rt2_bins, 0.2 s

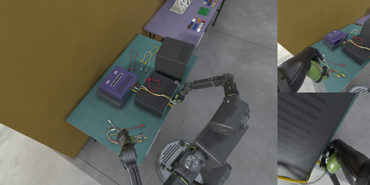R 416 -200 37, -1 85 -53, 14 -52 -84, 1, tips 17 35 106, 19 56 108, 7 45 62, -10 43 56, -22 42 51. L 378 335 419, 1 -42 -91, -100 0 -1, 11, tips 18 -28 106, 17 -66 108, 7 -43 74, -10 -40 66, -21 -40 59. Base. Camera 138 497 1391, 37 -36 -86, -70 -71 0

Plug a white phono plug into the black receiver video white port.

0 129 128 128 127 129 127 255 128 128 128 128 128 128 128 128 128 128 128 128 128 128 128 128 128 128 128 128 128 225 128 128 128 128 128 128 128 128 128 128 128 128 128 128 128 128 128 128
